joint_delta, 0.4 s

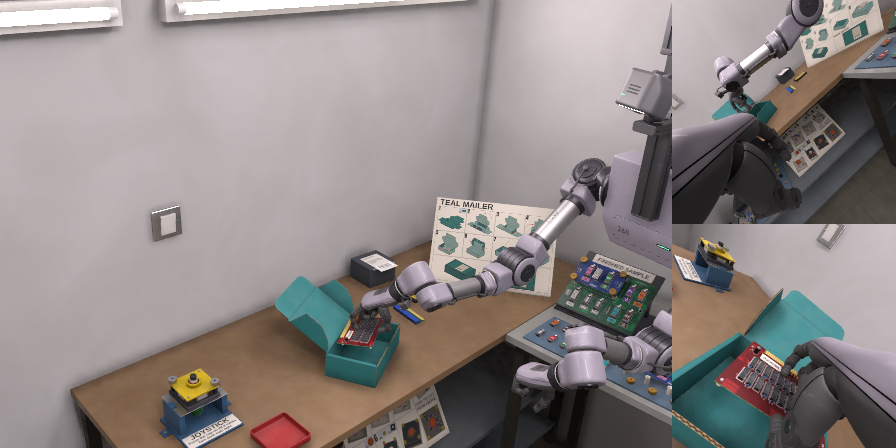R joints 46 0 47 -35 -65 56, 712 -359 103, 8 -8 -99, 65 -75 11, 33, tips 15 16 111, 24 83 119, 5 44 69, -11 41 61, -27 39 56. L joints 34 -4 84 46 -107 -68, 557 97 117, 1 -17 -99, -3 98 -17, 22, tips 15 -21 124, 23 -72 125, 5 -44 74, -11 -40 66, -27 -38 59. Torso joints 539. Base. Camera 1616 936 1119, -48 -78 -40, -86 51 2

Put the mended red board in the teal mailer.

R500501436482553539485t500503499i499495500m500500501r500500500l500500500 L500500500500500500499t500500499i500500500m500500500r500500500l500500500 B500500500
